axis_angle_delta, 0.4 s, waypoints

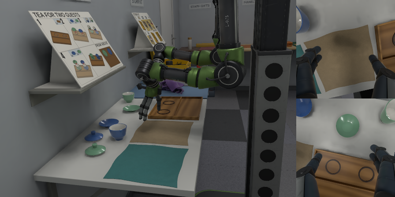R 468 -192 122, 35 11 -93, 29 -96 0, 120, tips 0 -69 146, 12 68 147, -12 68 147. L 394 77 88, 16 -6 -99, -35 -94 0, 119, tips 0 69 146, 12 -68 147, -12 -68 147. Base. Camera 93 1190 511, 26 -92 -29, -97 -25 -7

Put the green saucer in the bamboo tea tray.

right position: 10.3 1.8 -7.2; rotation: -0.06 0.09 -0.99 17.6; thumb: 0.0 0.0 0.0; index: 0.0 0.0 0.0; middle: 0.0 0.0 0.0
left position: 0.0 0.0 0.0; rotation: -0.50 -0.87 -0.07 0.1; gripper: 12.0; thumb: 0.0 0.0 0.0; index: 0.0 0.0 0.0; middle: 0.0 0.0 0.0
base: 0.0 0.0 0.0
